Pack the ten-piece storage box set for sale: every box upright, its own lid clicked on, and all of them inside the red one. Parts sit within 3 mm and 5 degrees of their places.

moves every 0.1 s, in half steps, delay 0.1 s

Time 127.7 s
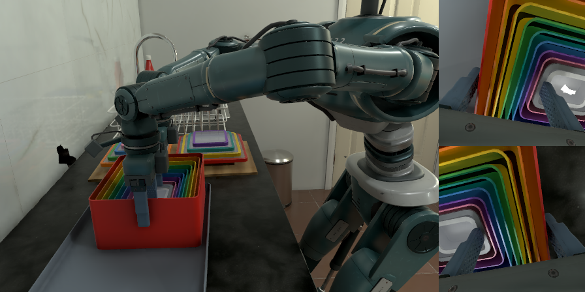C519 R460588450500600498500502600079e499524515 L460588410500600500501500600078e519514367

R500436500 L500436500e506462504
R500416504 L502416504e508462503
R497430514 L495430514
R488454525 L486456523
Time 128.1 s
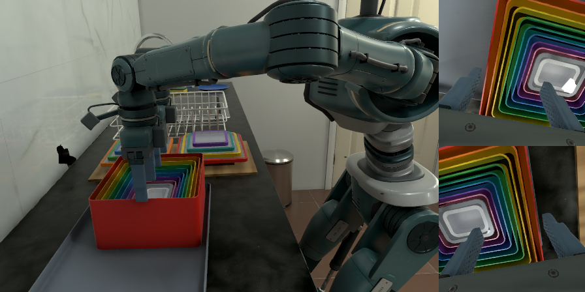C519 R460574450500600500500500600079e499518514 L460574410500600499500501600078e520508367

R477476547 L477476539
R470486564500498500500 L470486552500498498500
R463494580 L466494564
R458496587500498500500 L463496570500498500500
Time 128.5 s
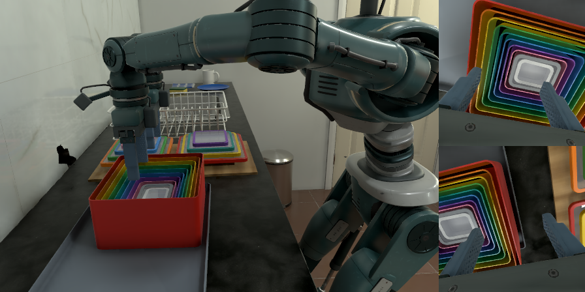C519 R455569461500600500499500600079e498514522 L454569420501600499500501600078e515505374

R456496593 L463498570
R456496593500498500500 L463498570
R456496591 L461496570500498502500
R458496591500498500500 L461496570
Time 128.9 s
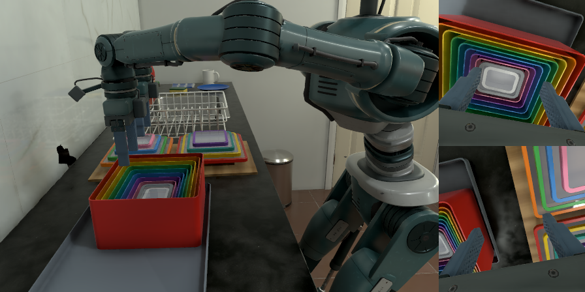C519 R445568482500600500498500600079e498514534 L446568435501600499499501600078e507506390

R458496589 L461496572500498500500
R458496587502498500500 L461496574
R467498570 L466496562
R479498549 L475498544500498502500
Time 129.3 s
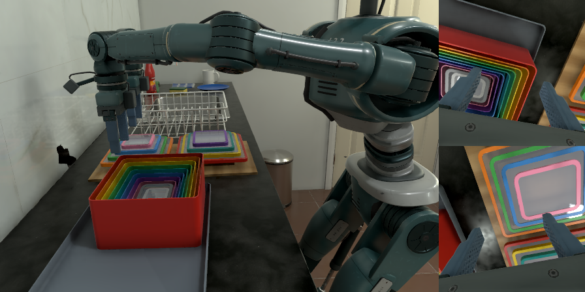C519 R435567503501600500496500600079e499515542 L437567453501600499497501600078e501511416

R488498523 L486498523
R496500506 L496500506
hold
hold
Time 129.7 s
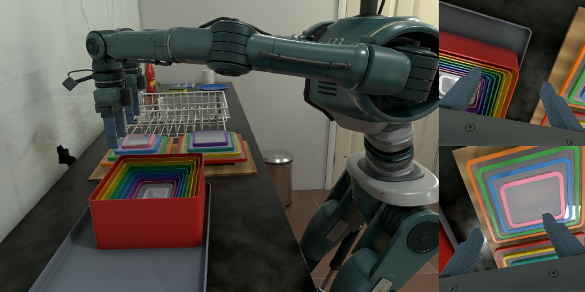C519 R433567506500600500496500600079e499515543 L435567456500600499497501600078e501513421

hold
hold
B500498500
B500494500
B500487500
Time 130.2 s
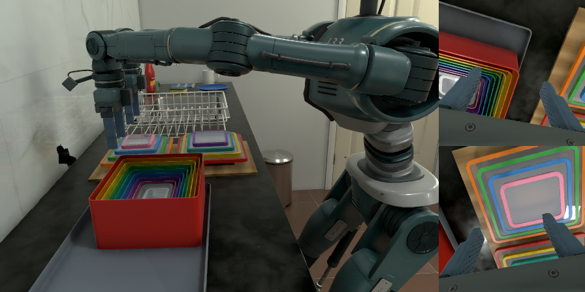C519 R433567506500600501496499600079e499515543 L435567456500600499496501600078e501513421

B500481500
B500476500
B500472500
B500468500
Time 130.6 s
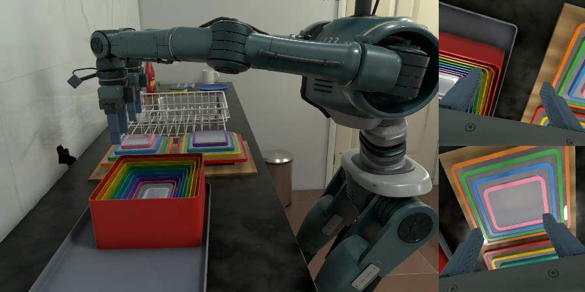C519 R433567515500600501496499600079e499515551 L435567465500600499497501600078e501513429

B500466500
B500467500
B500468500
B500470500
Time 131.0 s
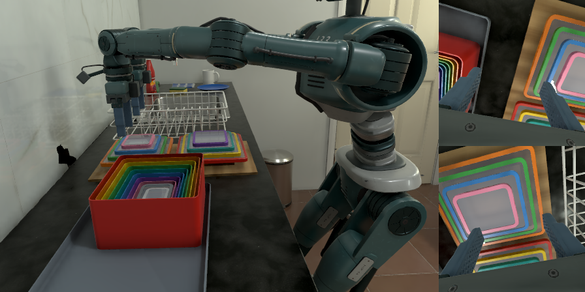C519 R433567530500600500496500600079e498515565 L434567480500600499497501600078e501513443

B500473500
B500478500
B500484500
B500491500
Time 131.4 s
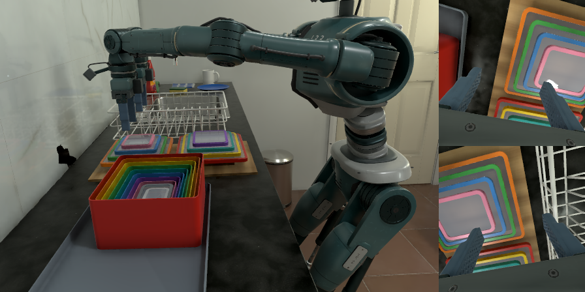C519 R432567542500600500496500600079e498515577 L434567491500600499497501600078e500513456

hold
hold
hold
hold
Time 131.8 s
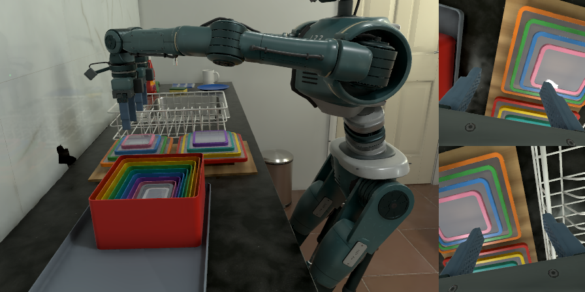C519 R432567543500600500496500600079e498515580 L434567492500600499497501600078e500513458

hold
hold
hold
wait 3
R498518496500500500483 L498518496500500500491
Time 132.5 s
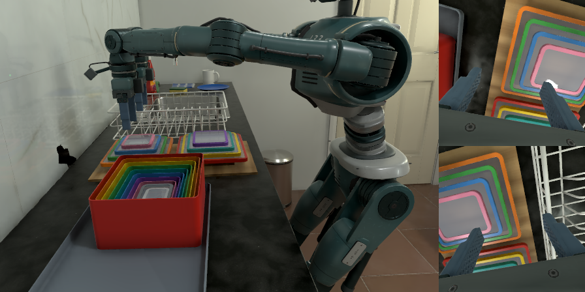C519 R432567543500600500496500600079e498515580 L434567493500600499497501600078e500513458

R497536492 L496536494
R496552494 L496552494
R498558498 L498558498
R500558500 L500558500
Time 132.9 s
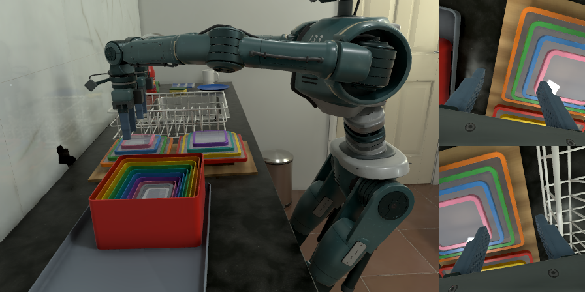C519 R432576541500600500496500600062e497518579 L434576491500600499497501600069e500516457

R500552500 L500552500
R500538500 L500538500
R500524500 L500522500
R500512496 L500510504
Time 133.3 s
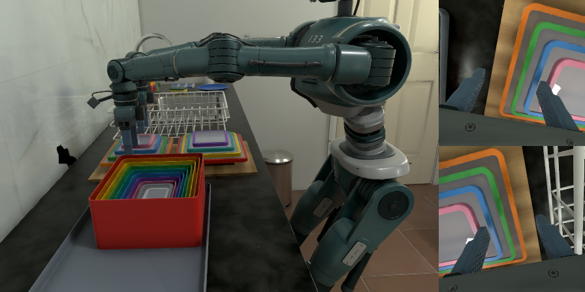C519 R432586541500600500496500600062e497524579 L434586492500600499497501600069e499522457

R499504492 L500504506
R499500492 L499500508
R501498492 L501500508
L501500508
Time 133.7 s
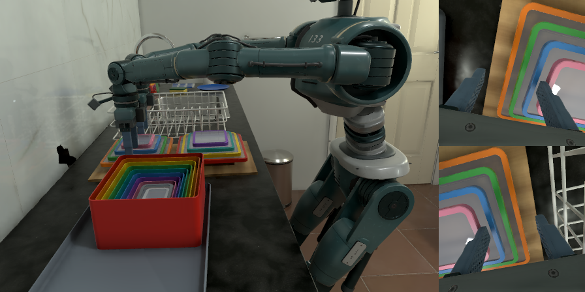C519 R432587540500600501497499600061e497525578 L433586492500600499496501600069e499523458

R500498494498498500500 L501500508502502500500
hold
hold
R503476490 L502476504
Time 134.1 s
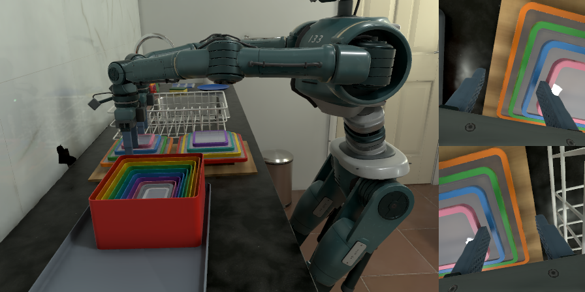C519 R432587540500600501496499600061e497525577 L433586493500600499497501600069e499523458

R505452486 L504450500
R512436473 L511436487
R519434459 L518436473
R526446444498500500500 L523446457
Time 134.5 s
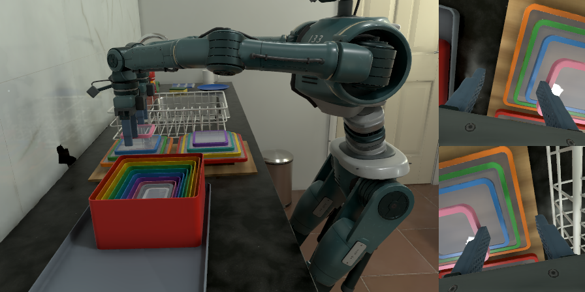C519 R433577538500600501496499600061e497520577 L435576490500600498497502600069e499517454

R533462428 L530460444502502500500
R540480414498502500500 L535478430
R542492407 L539492422502502498500
R545496403 L542496419502502498500
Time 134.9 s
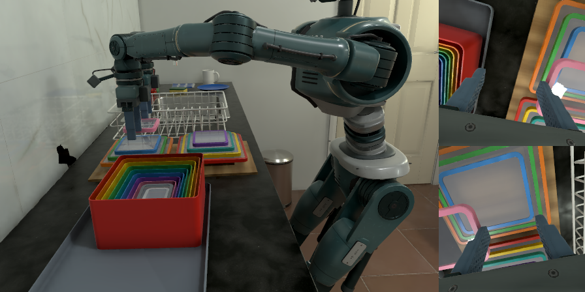C519 R440570523500600501498499600061e497516573 L441570475500600498498502600068e503509436

R545496403498500500500 L542496419
R547498403 L542498419502504500500e542488419
R547498401496502500500 L542498417e545490423
R544498405 L539500420e547498429
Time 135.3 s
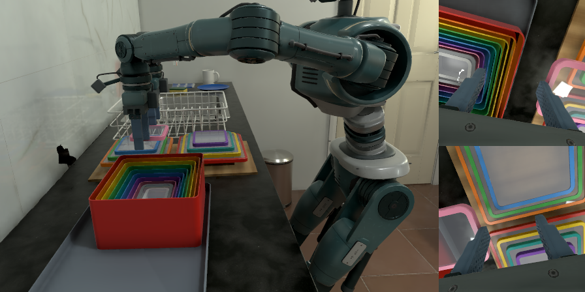C519 R450570504500600502498498600061e497515563 L450569456500600498499502600068e511507416

R542500409 L537500424504502498500e546504435
R533504428498500500500 L530504444e537504452
R523508449 L520508465502502500500
R512506473496500500500 L509506489
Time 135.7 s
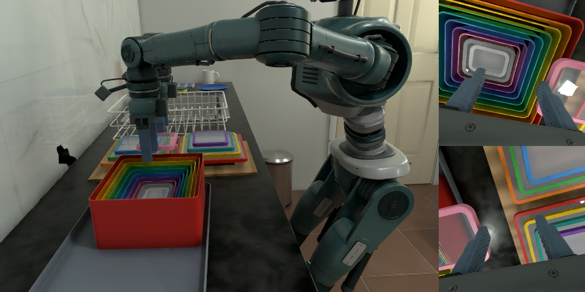C519 R458571488501600502500498600061e498515551 L457570440500600499500501600068e520507403

R505502486
hold
L501498508
B500501500
B500504500
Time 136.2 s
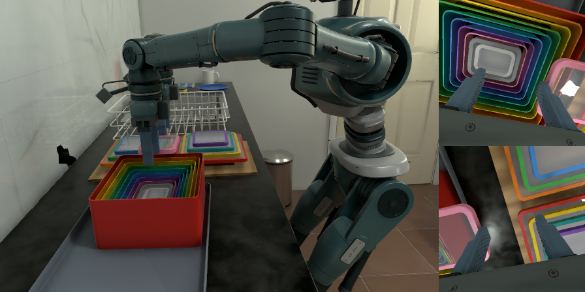C519 R458571486501600501500499600061e499516549 L458571438500600498500502600068e522507401

B500510500
B500517500
B500523500
B500528500
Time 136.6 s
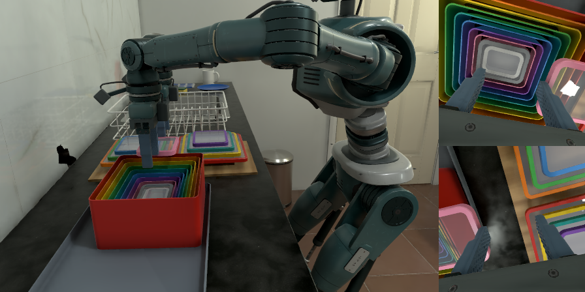C519 R459571480501600501500499600061e499516543 L458571432500600498500502600068e522507394

B500531500
B500533500
B500533500
B500531499
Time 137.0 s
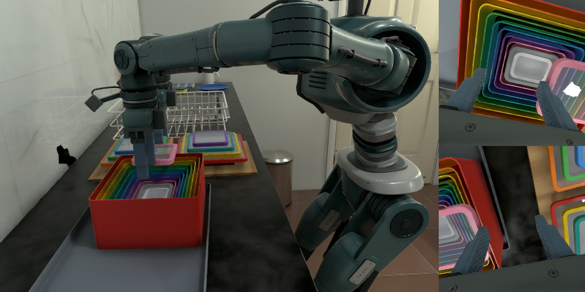C519 R459571465501600501500499600061e499516528 L459571417500600498500502600068e523507379

B499528499
B499524500
B500519500
B500512500
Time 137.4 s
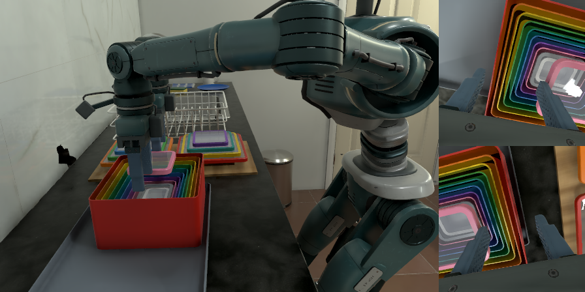C519 R459571455501600501500499600061e500516519 L459571407500600498500502600068e523507371

B500505500
R502498494
hold
hold
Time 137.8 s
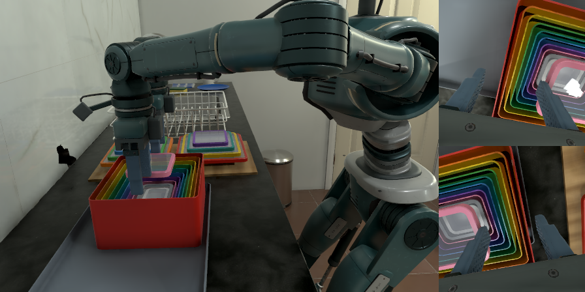C519 R459571453501600501500499600061e500516516 L459571405500600498500502600068e523507367

hold
hold
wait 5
R503524492 L499524508
R503548492 L500548506
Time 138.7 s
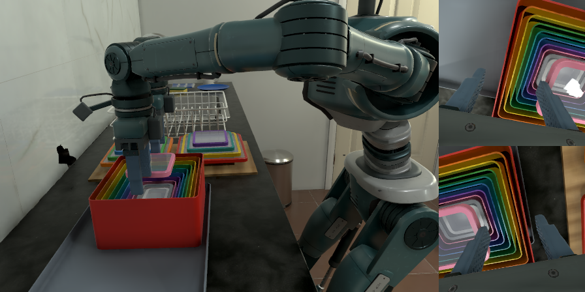C519 R459572453501600501500499600061e500517516 L459571405500600498500502600068e523508367

R502556494 L500556506
R502550494 L500550506502502500500
R502536494 L502536506
R500520494 L500520506
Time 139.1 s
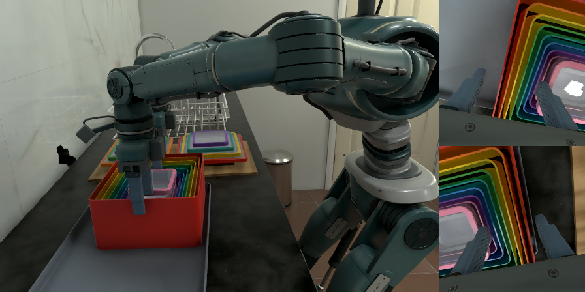C519 R460582453501600501500499600061e499521517 L459582405500600498501502600068e522512367

R500510494 L500510506
hold
hold
R502498494
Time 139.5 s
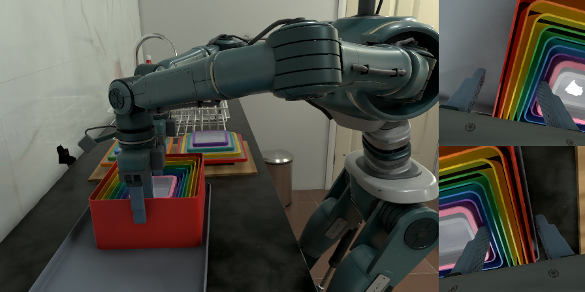C519 R460585453501600501500499600061e499523516 L459585405500600498501502600068e521513367

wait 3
R502500496498500500500 L500500504
R500500498 L500500502
R500500500 L500498500
R500498502 L500498498
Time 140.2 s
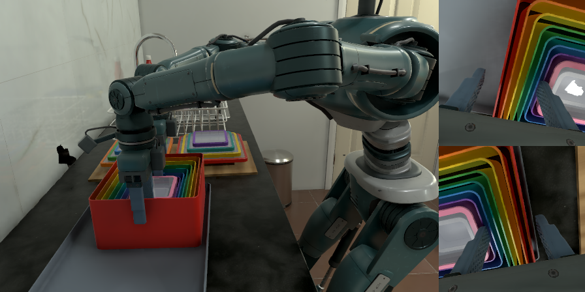C519 R460585453501600501500499600062e499523517 L459585405500600498501502600069e521513367

hold
hold
hold
R501500490500500500508 L499498514
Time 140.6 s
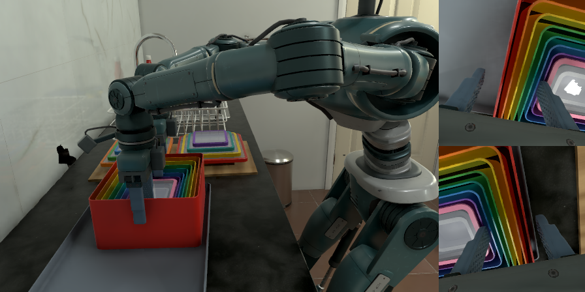C519 R460585453501600500500500600062e499523517 L459585405500600499502501600069e522513367

R501500480 L500500526502500500500
R501508484 L503508520
R500516496 L502516506
R502520500 L500520500
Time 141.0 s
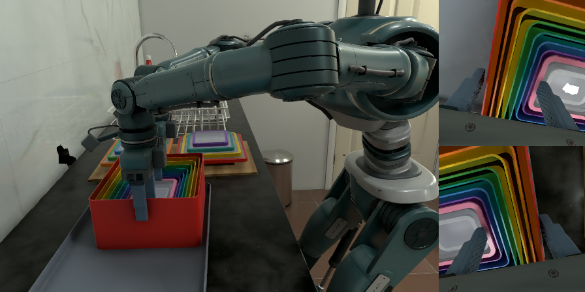C519 R460586451501600500500500600070e500523514 L459586408500600500501500600069e521514368

R502522500 L500520500
R502522500 L500522500
hold
hold
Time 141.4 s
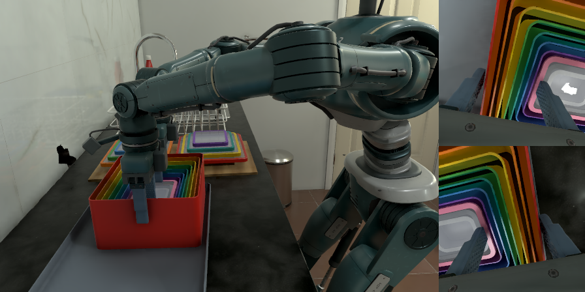C519 R460587451500600498500502600069e500524515 L459587409499600501502499600069e520515368

R500492500 L500498500
R500464500504500498500 L500476498
R500428500 L500448500
R504406504 L504426502e506464502
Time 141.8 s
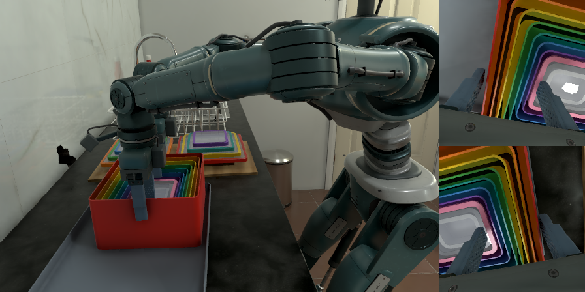C519 R460582451501600500501500600070e500523515 L459583408501600500502500600069e521514368

R507420515 L507432513
R508450527 L508452527
R513474551500500500500 L515474547500498498500
R519488571 L522488564
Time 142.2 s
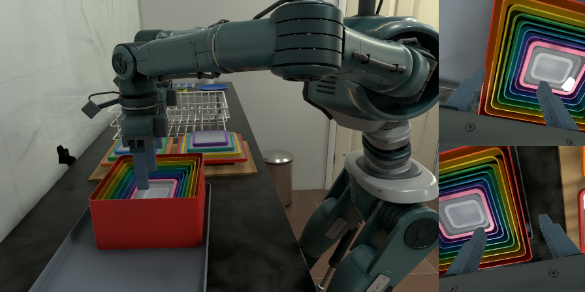C519 R461567455500600500500500600070e500514519 L461570413500600500501500600069e522507369

R524496590500498500500 L527496580
R527500600 L528498588
R529500604 L530500590500498500500
R531502606500498498500 L532502592e475482546
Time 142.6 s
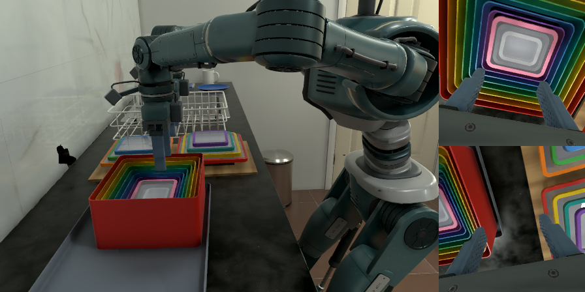C519 R467566475500600500499500600070e499511541 L467569430501600500500500600069e518505374

R531502606 L532500592
R531502608 L532500592500498500500
R529500606 L530500590
R529500606502498500500 L532500590
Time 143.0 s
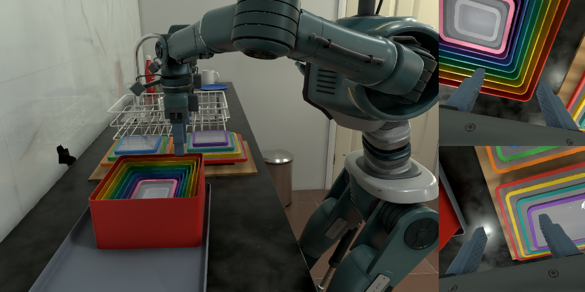C519 R474566499500600499499501600070e505512565 L474570451500600499499501600069e512502385

R529500604 L532498590
R531502606e564504585 L532500592502498500500
R531502606500498498500 L532500592
R529502604 L530500590
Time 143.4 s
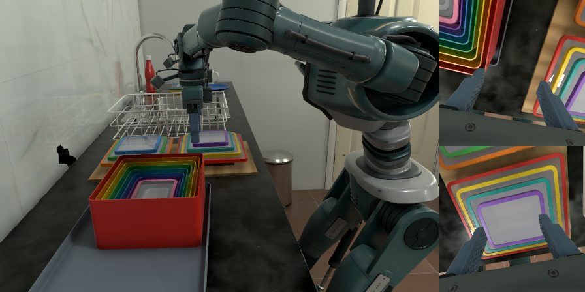C519 R480566522500600500497500600070e518513585 L481570471500600500498500600069e507500400

R527506598 L530502588500498500500
R524514586 L529504582
R516524557 L520508557
R508528531 L510510529
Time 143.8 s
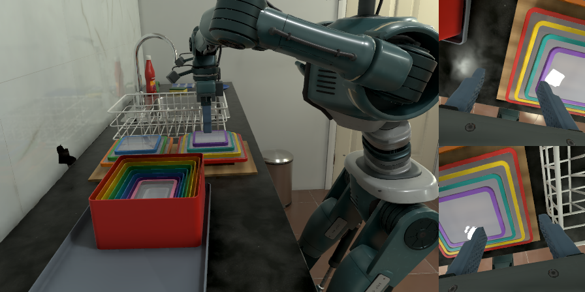C519 R486569544501600499497501600070e536518600 L488570491500600500497500600069e504501419

R503520512502498500500 L501506510
L500502502
R500500500500500500500
hold
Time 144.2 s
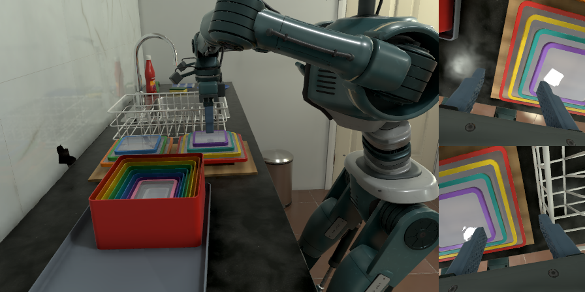C519 R487572545500600500496500600070e537519601 L488571492500600500497500600069e504501420

R498502498500500500483 L500504498500500500491
R498520498 L500522500
R498540498 L500542500
R500554500 L500554500
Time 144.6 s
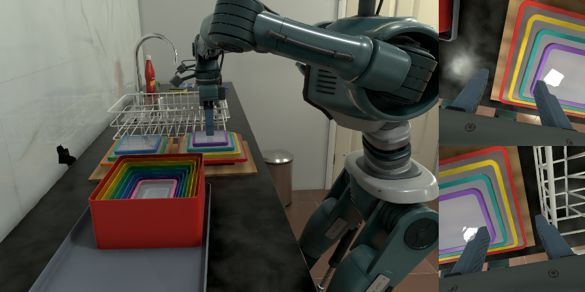C519 R486575545501600500496500600056e537520601 L488574492500600500497500600060e504502420

R500558500e498510500 L500558500e493522510
R500544500 L500546500
R500528500 L500530500
R500514496 L500514504
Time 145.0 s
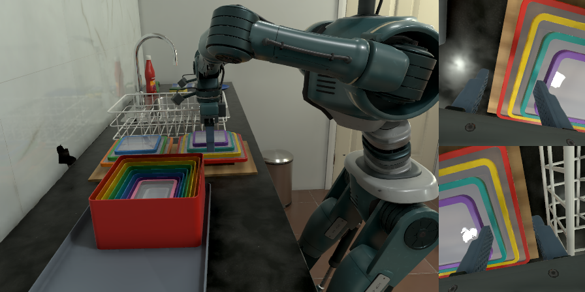C519 R486585545501600500496500600053e536522601 L488585492500600500497500600060e502507421

R501504492 L499504508
R499500490 L499500508
R499500492 L501500508
R500500494
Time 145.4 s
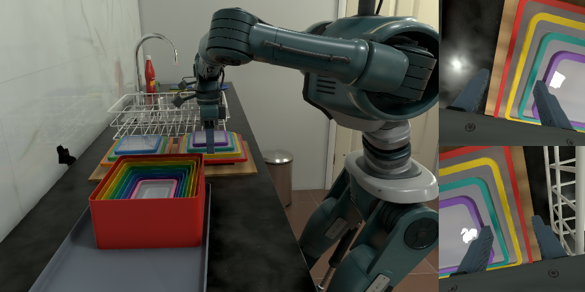C519 R486587544501600500496500600052e535523601 L488586493500600500497500600059e502508423

hold
R500500494498500500500
hold
R500494494 L500496506
R499472490 L500472502
R497446484 L498444496
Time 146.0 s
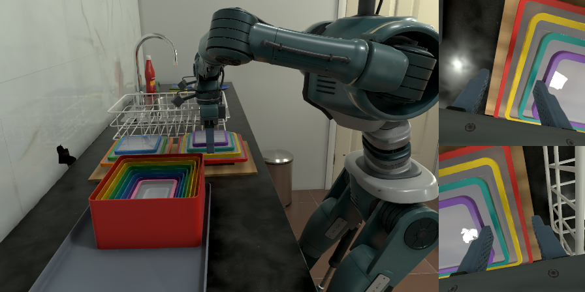C519 R486585544501600501496499600052e535523600 L488586493500600499497501600059e502508423

R494434468 L493432482
R487436449 L488436463
R479450426498500500500 L478450440502502500500
R474468410498502500500e436476446 L473468422
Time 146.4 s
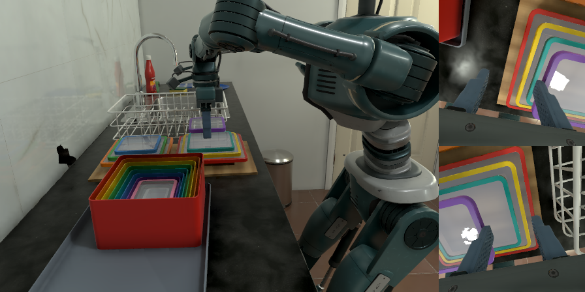C519 R484572536501600501497499600052e531518597 L486573486500600499497501600059e504501417

R471484396e428478431 L470482410
R471494390e429484421 L468494404502502500500
R469496388496502500500 L467498402
R467496388 L465498399504502500500
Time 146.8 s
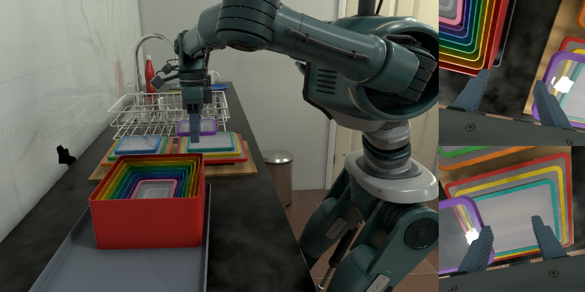C519 R478570515501600502498498600052e516514583 L479570465500600498498502600059e507500400

R469498388 L467498402
R469500388496500502500 L469498402502504498500
R469498388496502502500 L467498402e530508442
R467498388 L467498402502502500500e532506446
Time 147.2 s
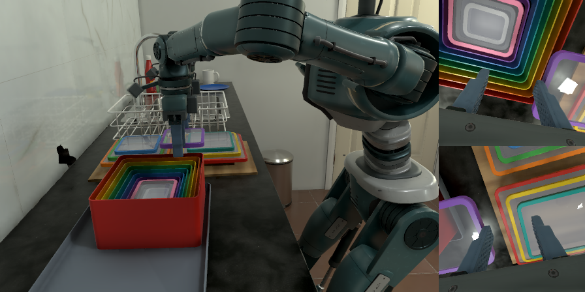C519 R470570490501600501499499600052e502513557 L471570439501600499500501600059e515503380

R468498386 L467498400
R469498388496502502500 L467498402502502500500
R469498388 L467500402
R471500394 L470502408502504500500
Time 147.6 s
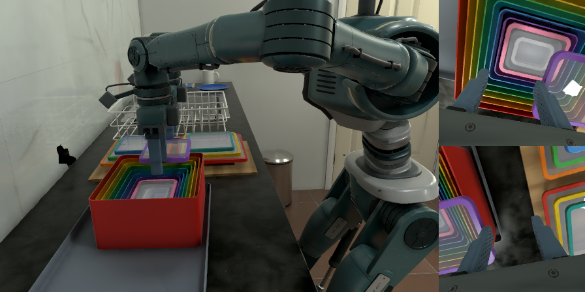C519 R464570470501600501501499600052e498514539 L464570419500600499500501600059e520505372

R480508414 L477508428
R486512443498502502500 L485512455
R492508469 L493508482
hold
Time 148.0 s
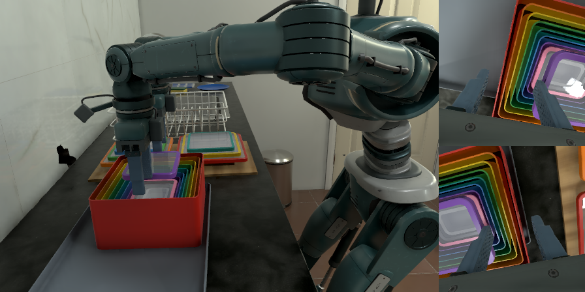C519 R460572455501600502501498600052e499516519 L459572405500600499501501600059e523508367

R501500492
hold
R501504492496500500500 L500502506
R503520492496502500500 L498520506502504500500
R504538494496504500500 L495538508502506500500
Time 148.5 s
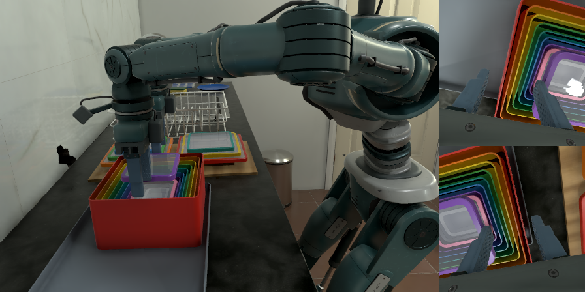C519 R460573454501600501502499600052e499517518 L459572404500600499501501600059e523509366

R502544494 L497544508
R500542494498502500500 L499540508
R502530494 L502530506e494508504
R502518494 L500518506e496502504
